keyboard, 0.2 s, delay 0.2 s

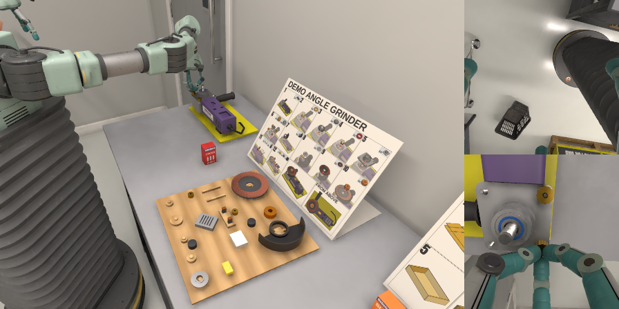R -166 551 1178, 0 100 0, -100 0 -3, 3, tips 0 -9 147, 9 5 147, -8 5 147. L -787 325 1148, 0 100 0, 95 0 -32, 142, tips 0 82 147, 71 -41 147, -71 -41 147. Base. Camera 663, 0 61 79, 100 0 0

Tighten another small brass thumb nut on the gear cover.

R> s1 q22 x1
